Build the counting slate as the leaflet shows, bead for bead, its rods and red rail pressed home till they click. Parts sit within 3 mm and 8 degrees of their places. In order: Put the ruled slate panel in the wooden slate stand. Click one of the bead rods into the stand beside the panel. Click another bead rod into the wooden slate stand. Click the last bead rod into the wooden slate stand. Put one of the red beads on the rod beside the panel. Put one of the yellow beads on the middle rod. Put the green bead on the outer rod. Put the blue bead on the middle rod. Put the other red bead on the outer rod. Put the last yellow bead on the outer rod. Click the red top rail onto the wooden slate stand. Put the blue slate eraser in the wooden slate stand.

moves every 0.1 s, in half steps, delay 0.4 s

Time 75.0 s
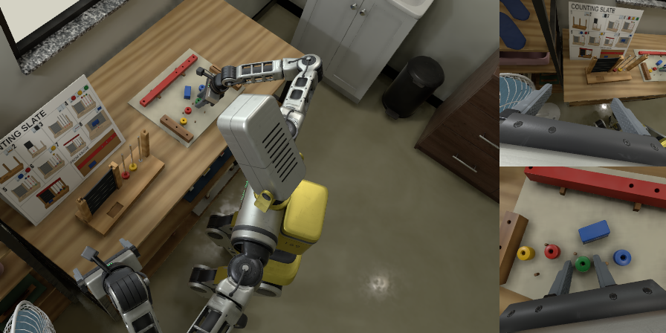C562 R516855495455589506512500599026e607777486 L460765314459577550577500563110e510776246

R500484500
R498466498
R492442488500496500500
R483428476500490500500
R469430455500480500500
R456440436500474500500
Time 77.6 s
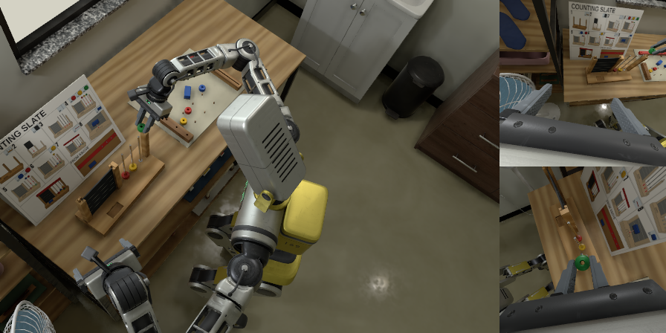C562 R470801425470589466426500567026e546766483 L460765314459577550577500563110e509777247

hold
hold
hold
R500504502
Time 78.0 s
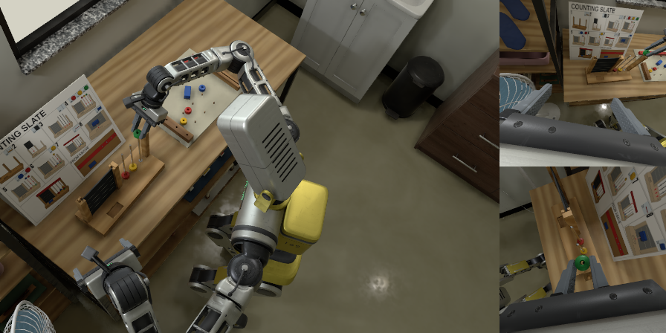C562 R468804422471589466423500564026e543767481 L460765314459577550577500563110e509777247

R502508502
R502514502
R500518502
R500520500
R500518500
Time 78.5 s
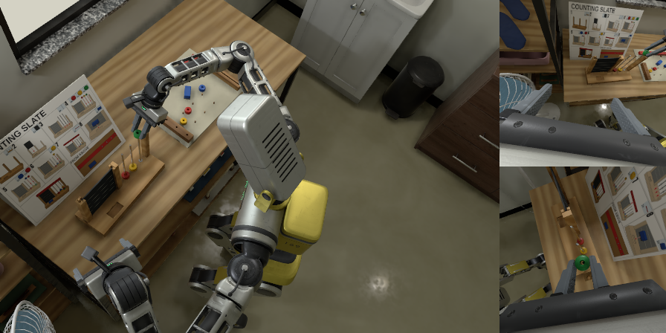C562 R468804422471589466423500564026e543767481 L460765314459577550577500563110e509777247

R500510500
hold
hold
R500510500505500497500
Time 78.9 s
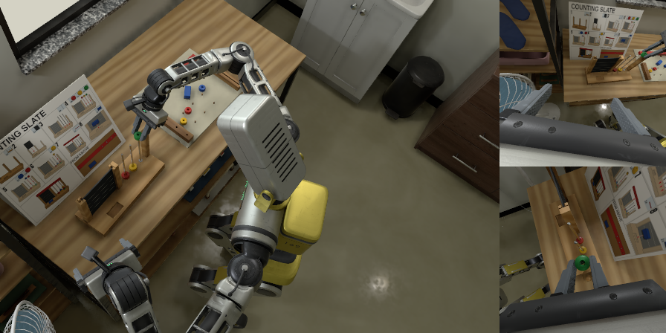C562 R468808423471589466423500564026e543769482 L460765314459577550577500563110e509777247

R500520500510500492500
R500532500517500485500
R500540500522500482500e464486476
R500546500524500481500
R500546502524500481500
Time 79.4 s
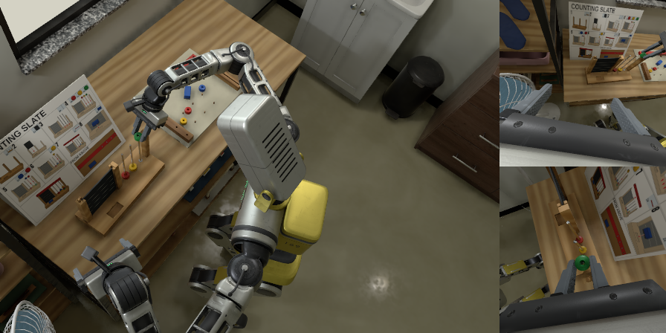C562 R468810423472590467423500564026e543769482 L460765314459577550577500563110e509777247

R500546500523500480500
R500542500520500482500
R500532500515500487500
R500520500510500492500
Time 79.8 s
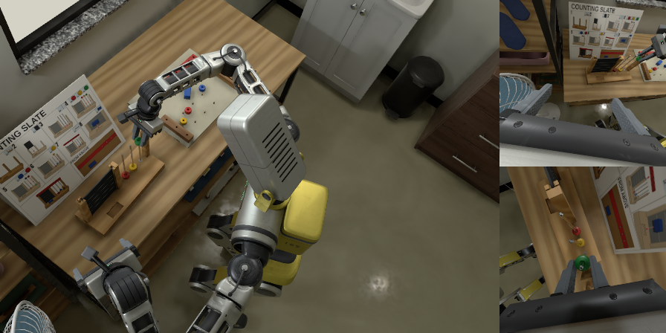C562 R468817423483597480423499564026e536767477 L460765314459577550577500563110e509776247

R500510500
R500504500502500498500
hold
hold
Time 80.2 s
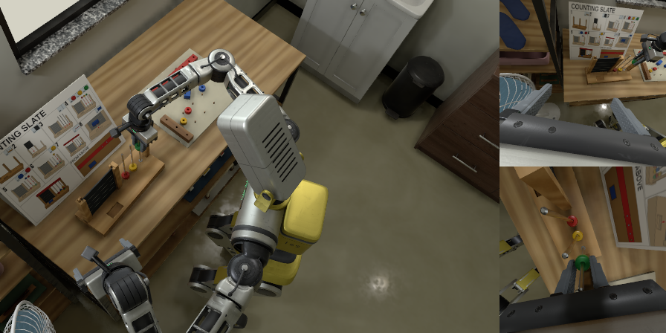C562 R468826423496600495423500564026e528768470 L460765314459577550577500563110e509776247

R500500500500500500509
hold
hold
hold
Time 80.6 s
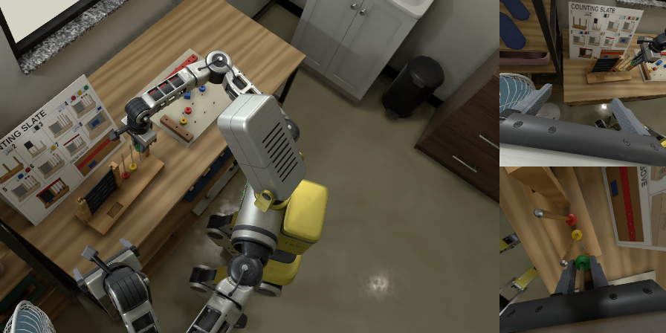C562 R469827423497600497423500564026e526768469 L460765314459577550577500563110e509776247

hold
hold
R500474500
R500444500
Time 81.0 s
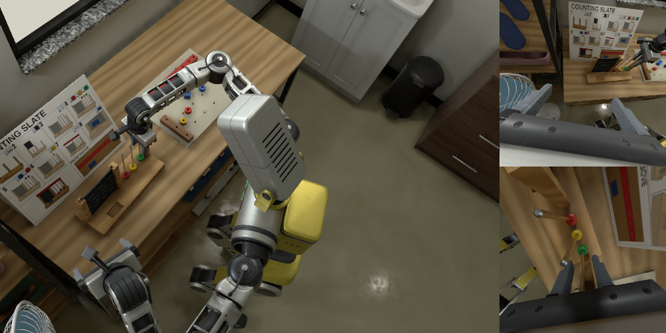C562 R469827423497600497423500564035e526768469 L460765314459577550577500563110e509776247

R500412500
R502400502500502500506
R510412512500508502500
R519442526501516504500
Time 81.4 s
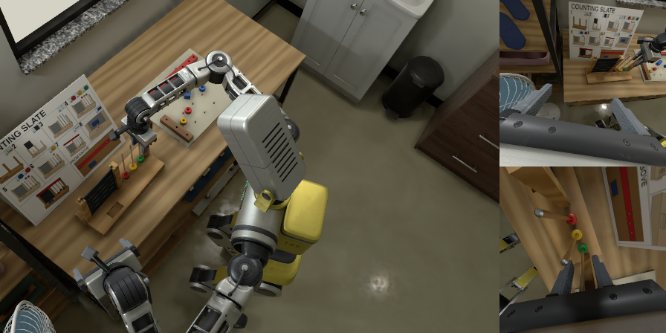C562 R469826423498600497423500564035e527767469 L460765314459577550577500563110e509776247

R527482545501526506500
R536512554500534508500
R539528559500536510500e567510551
R539530559500536510500
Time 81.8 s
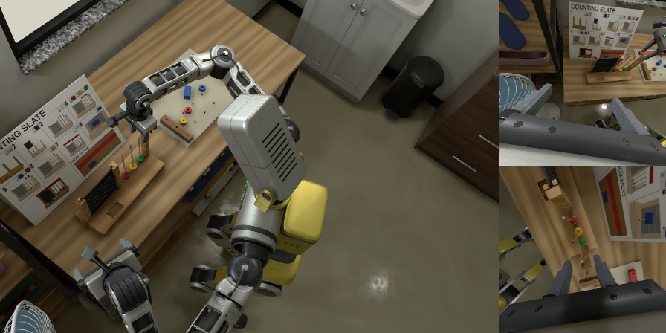C562 R469807424497600497425499566041e528759469 L460765314459577550577500563110e509776247

R539528559500536510500
R541528560500536510500
R541528560500536510500
R539528559500536510500
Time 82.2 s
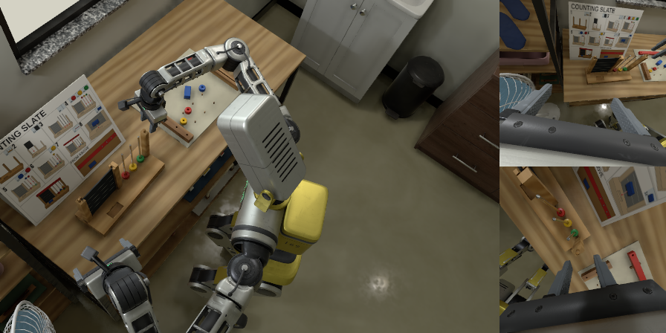C562 R476807434490599499442495581041e539760478 L460765314459577550577500563110e509776247

R538528561500536510500
R540528562500536508500
R541528560500536508500
R541528560500536510500
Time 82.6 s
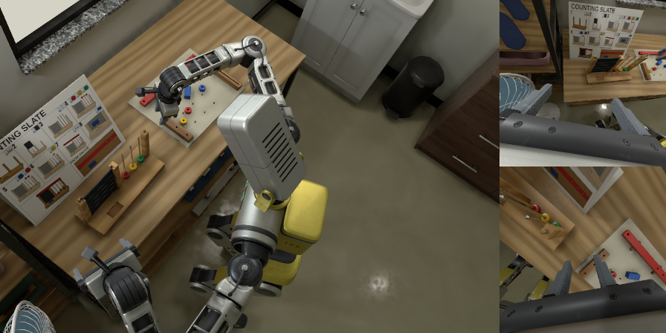C562 R485813447482598502466491594041e554764486 L460765314459577550577500563110e509776247

R540526562500536510500
R540526562500536510500
R541528560500536510500
R541528560500536510500
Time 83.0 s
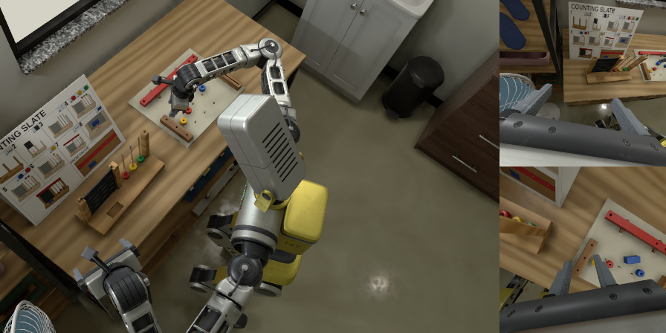C562 R493819460477597508492490599041e569769490 L460765314459577550577500563110e509776247

R542528562502536509500
R540526562502536511500
R541526560500536510500
R543528560500536510500
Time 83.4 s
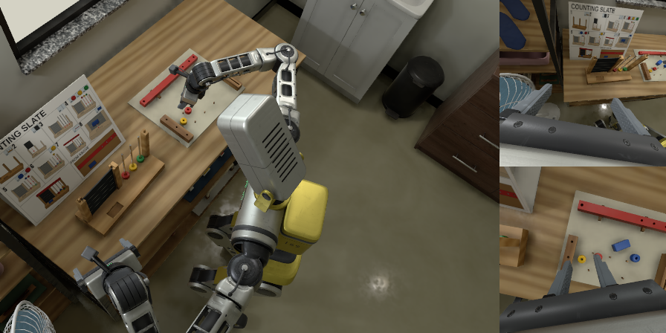C562 R502824473472595514520491598041e585774491 L460765314459577550577500563110e509776247

R542528562500536510500e551512482
R542528562500534510500e545516481
R540526562500536510500
R539528559500534508500
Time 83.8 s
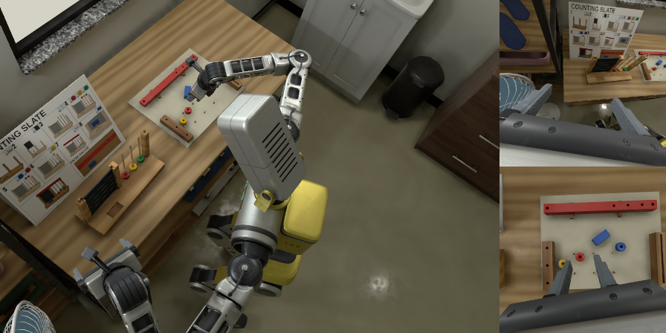C562 R510830486470593523545493589041e598777489 L460765314459577550577500563110e509776247

R526536550501526506500
R512540539501516504500
R501532523502508502500
R498518510
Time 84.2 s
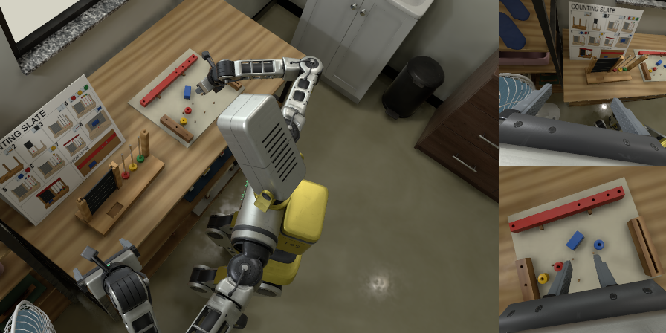C562 R519836499470590530567498574041e608780485 L460765314459577550577500563110e509776247

R497506504
hold
hold
hold
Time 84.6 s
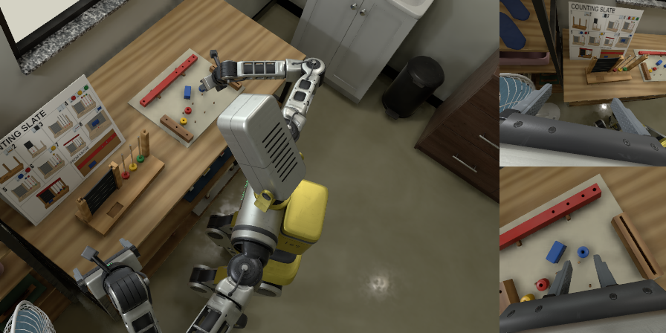C562 R523844507471589535577500564041e609780485 L460765314459577550577500563110e509776247

hold
R492524509
R484546517
R481552521
R486542518
R492524509
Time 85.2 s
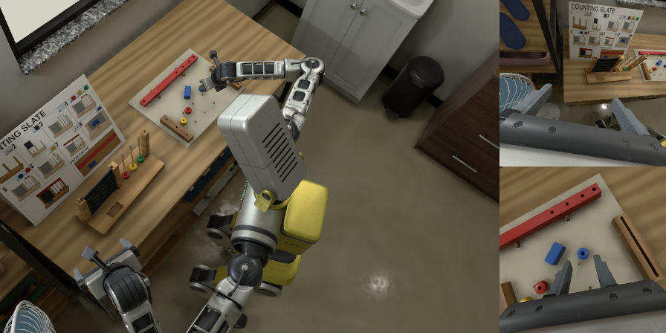C562 R523844508471589535577500564041e609780485 L460765314459577550577500563110e509776247

hold
R500500500
R502500500500500500483
hold
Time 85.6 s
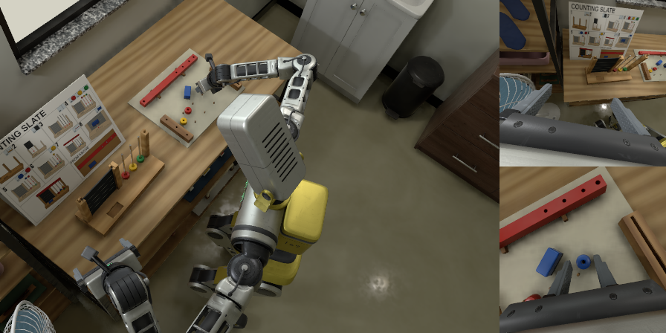C562 R519854511471589535577500564041e602779487 L460765314459577550577500563110e509776247

R500500500
hold
hold
hold
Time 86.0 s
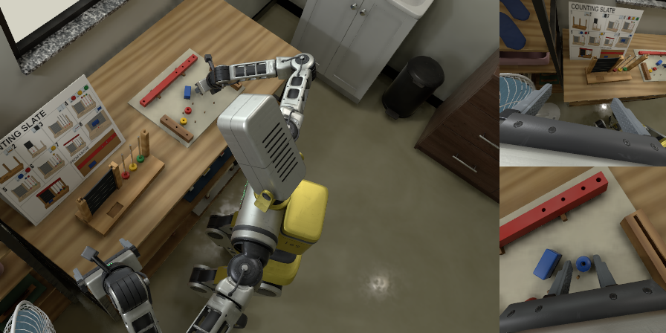C562 R519855512471589535577500564026e602779488 L460765314459577550577500563110e509776247

R500484500
R498466500
R490446490500494500500
R481434476500486500500
R468438459500476500500
R457452444500468500500
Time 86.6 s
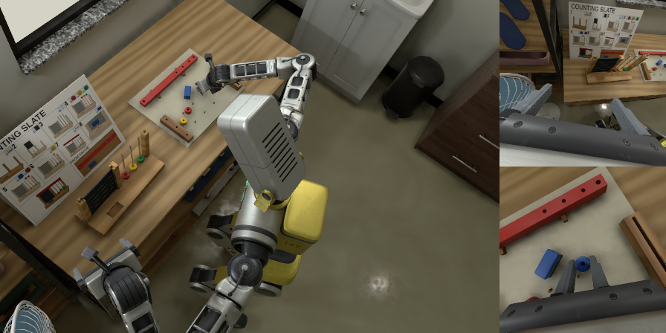C562 R519853512471589535577500564026e602779487 L460765314459577550577500563110e509776247

R448460434500464500500
R449460432500464500500
R448460434498462500500
R450460434498462500500
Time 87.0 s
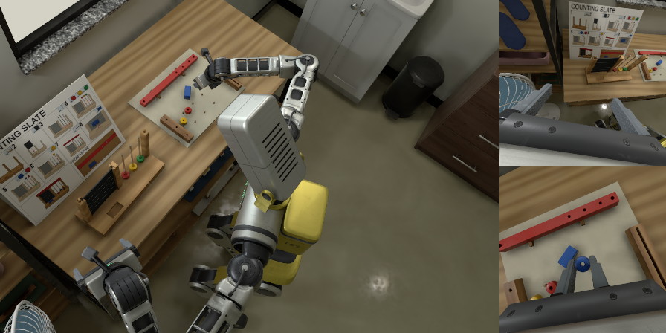C562 R514840505467589531568500573026e604779487 L460765314459577550577500563110e509776247

R450460434500464500500
R451460432500464502500
R451460432500462502500
R450460434500462500500e448480505 Le498500500
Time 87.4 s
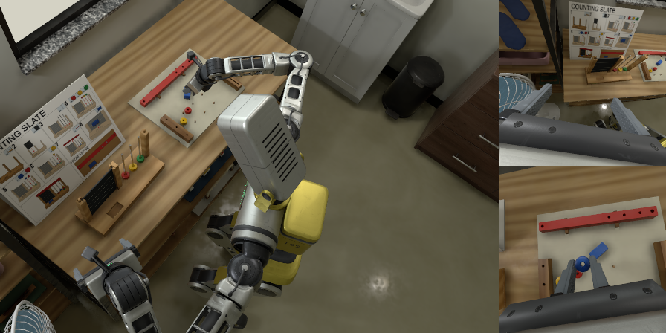C562 R503832491460589521546500589026e598777489 L460765314459577550577500563110e509776247

R450460434500464500500e444478503
R451460432500464500500e443476500 Le505496497
R453462433500464500500
R453460433500464500500
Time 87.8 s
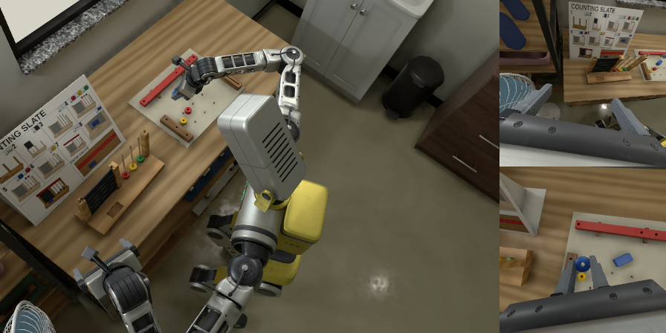C562 R493823477455589509520500598026e589776491 L460765314459577550577500563110e509776247

R453460433498464500500
R453460433498462502500
R457464432500462502500
R459466430500464500500
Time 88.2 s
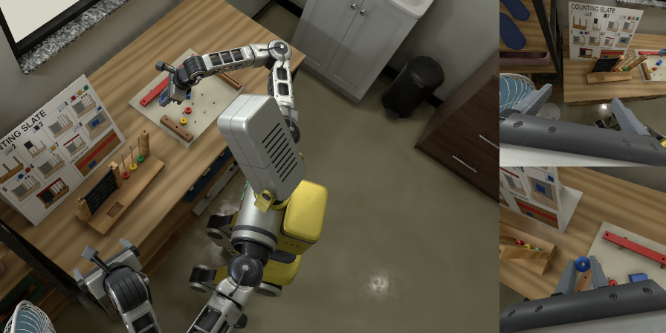C562 R482815463455589497493500600026e576771491 L460765314459577550577500563110e510776246

R463470425500464500500e439476479
R467474422500464500500e443478478
R474478419500462502500e442482474
R479482416500462502500
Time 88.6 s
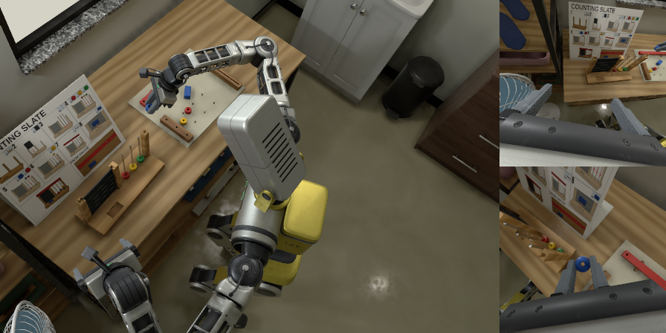C562 R473807448457589485466500594026e563766489 L460765314459577550577500563110e510776246

R479486414500464500500
R483492417500466500500
R487506434500472500500
R491518455500480500500
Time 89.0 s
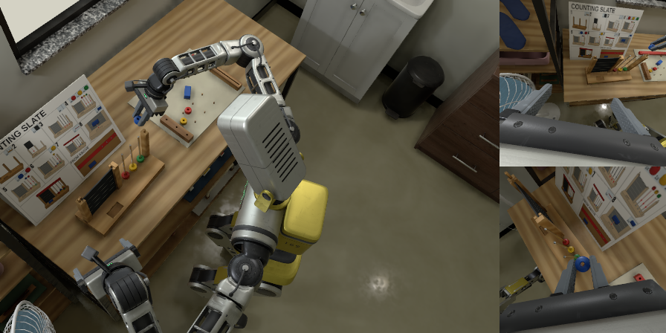C562 R466801431463589474442500581026e550762484 L460765314459577550577500563110e510776246

R494520478
R499516494
R502508500498500502500
hold
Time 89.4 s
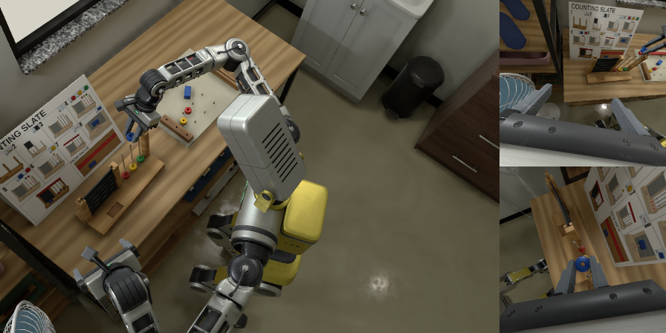C562 R463801415470589466425500566026e538760477 L460765314459577550577500563110e510776246

R500500500500500500500
hold
hold
hold
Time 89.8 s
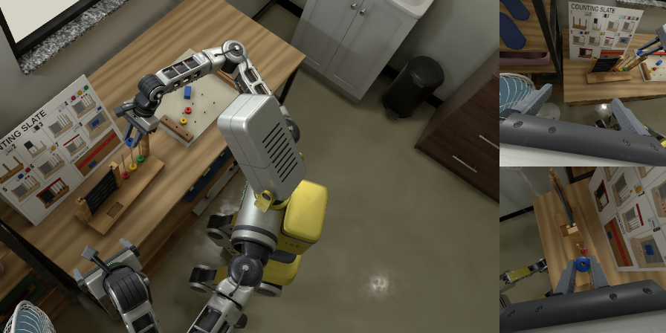C562 R463804414470589465423500564026e536762476 L460765314459577550577500563110e510776246

R500506500
R498510500
R500516500
R500516500
R500518500
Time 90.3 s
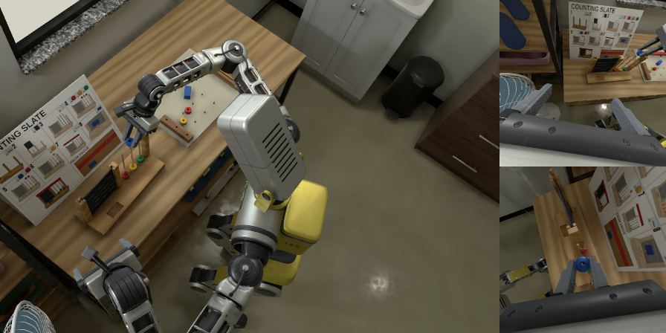C562 R463804414471589465423500564026e536762476 L460765314459577550577500563110e510776246

R500518500
R500512500
hold
hold
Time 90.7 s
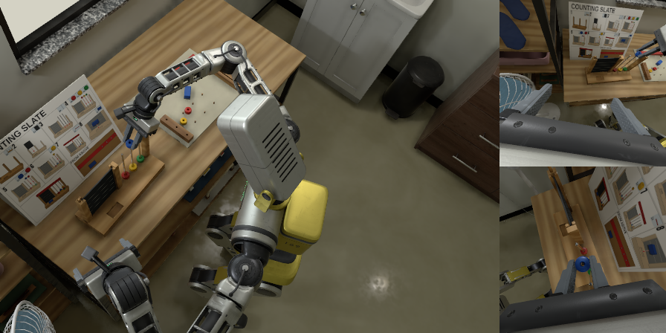C562 R463807414471589465423500564026e536763476 L460765314459577550577500563110e510776246

R500510498505500495500
R500520498512500490500
R500532500517500485500
R500538500522500482500e466486468
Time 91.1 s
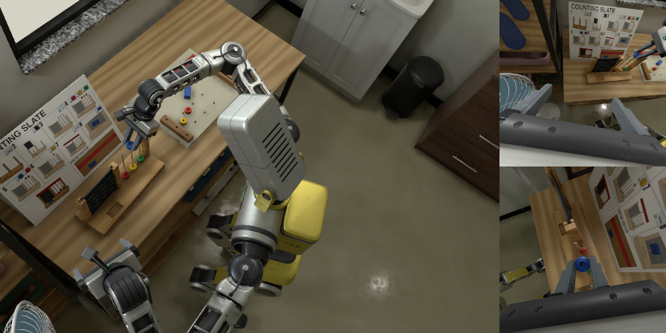C562 R463809414471589465423500564026e536764477 L460765314459577550577500563110e510776246

R500546500524500481500
R500546500524500481497
R500546500523500480500
R500542500520500482500
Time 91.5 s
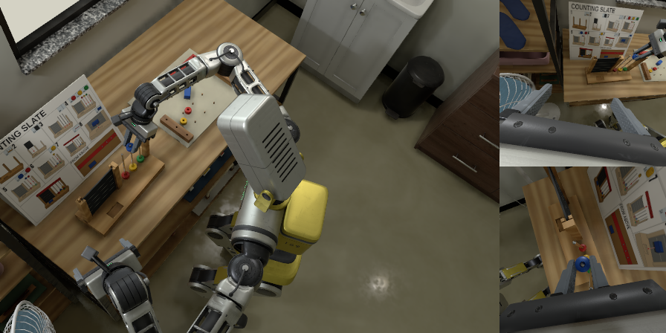C562 R463813413476593472423500564026e533764474 L460765314459577550577500563110e510776246

R500532500517500487500
R500522500512500492500
R500510500505500495500
hold
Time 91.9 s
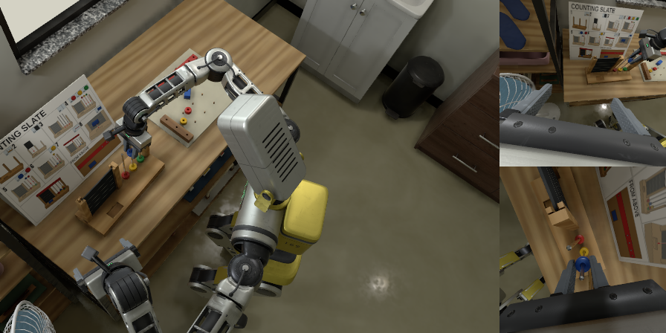C562 R463822414490599488423500564026e524762465 L460765314459577550577500563110e510776246

hold
R500500500500500500508
hold
hold
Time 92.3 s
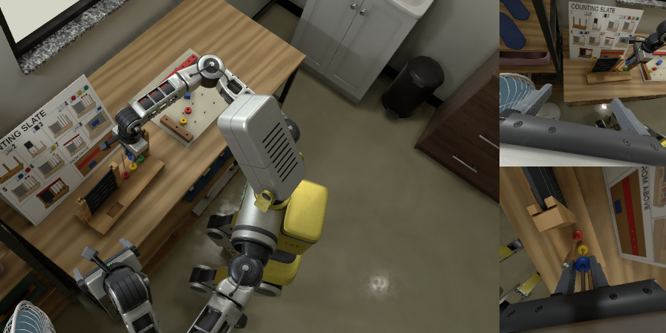C562 R463827414498600497423500564026e520763460 L460765314459577550577500563110e510776246

hold
hold
hold
R500474500
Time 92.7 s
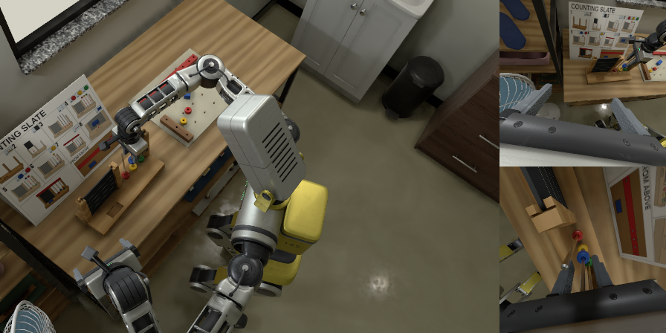C562 R463827414498600497423500564034e520763460 L460765314459577550577500563110e510776246

R500444500
R500414500
R502400502500500500507
R513412515500504502500
R528440534497510505500
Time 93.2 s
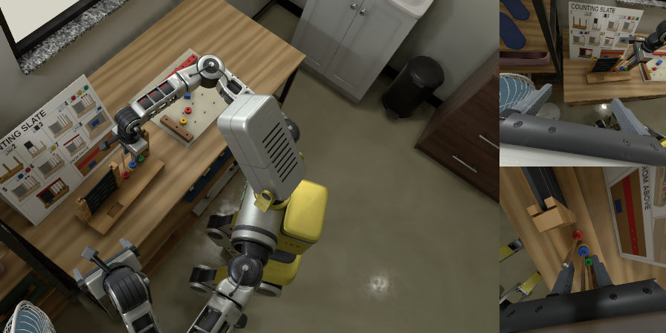C562 R463826414498600497423500564034e520762460 L460765314459577550577500563110e510776246

R541480558494514509500e561490562
R552510572494518511500
R559526578494522511500
R559528578494522511500
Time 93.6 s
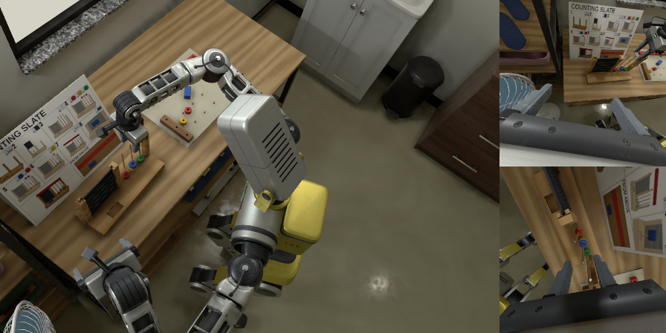C562 R464807415497600497424500565041e523754460 L460765314459577550577500563110e510776246

R557530577494520511500
R557532577494520511500
R557536577494522511500
R555538577494522511500
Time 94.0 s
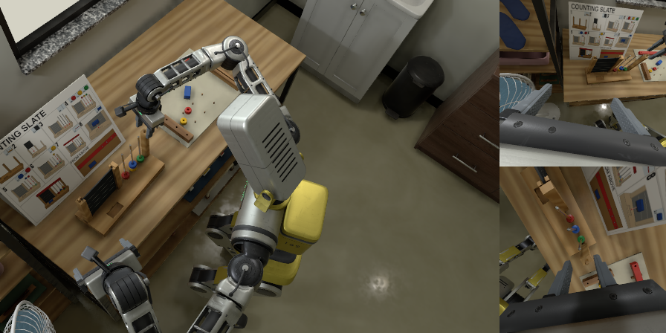C562 R474806429489599494433497575041e538755475 L460765314459577550577500563110e510776246

R554540575492522511500
R554544575494520511500
R554548573494520511500
R552550572494522511500
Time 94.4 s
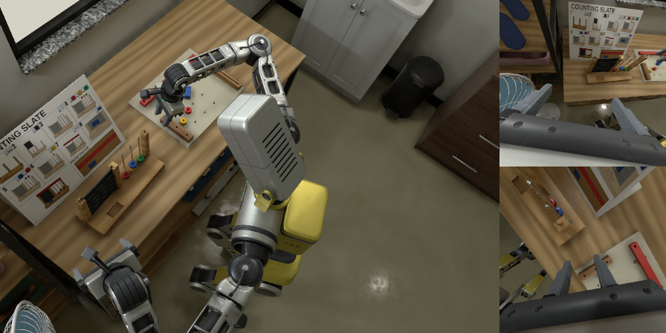C562 R486813445479597492446496584041e560763487 L460765314459577550577500563110e510776246

R552550572494522511500
R552552572494520511500
R552552572494520511500e585528473
R547552567494520511500e575526473
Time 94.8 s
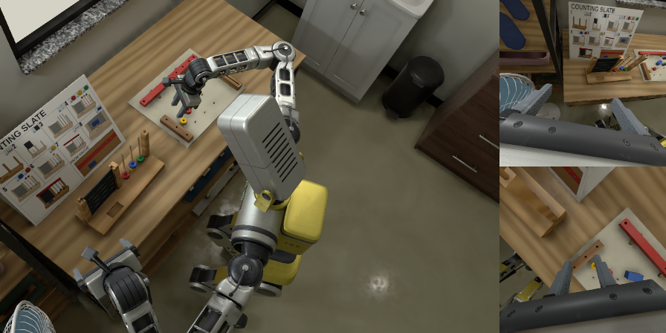C562 R498822461469595490460496592041e583773491 L460765314459577550577500563110e510776246

R527550548496516509500
R508550528499510504500
R498536512500504502500
R495520503
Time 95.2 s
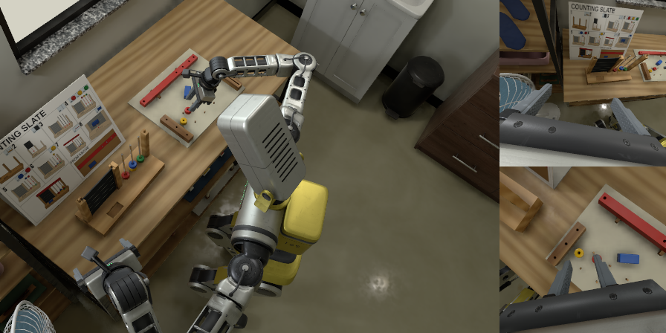C562 R509833476460591491475499597041e603779487 L460765314459577550577500563110e510776246

R496508499
hold
hold
hold
